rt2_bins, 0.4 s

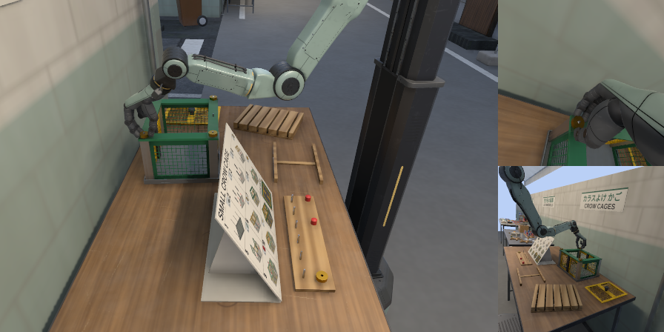R 745 27 195, 0 0 -100, 91 -42 0, 19, tips 13 36 148, 31 73 149, 8 74 150, -13 49 71. Base. Camera 559 1072 737, -13 -83 -55, -99 13 3

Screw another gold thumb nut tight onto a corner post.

0 128 128 128 127 128 66 249 131 131 127 128 126 127 128 127 127 128 129 126 128 128 128
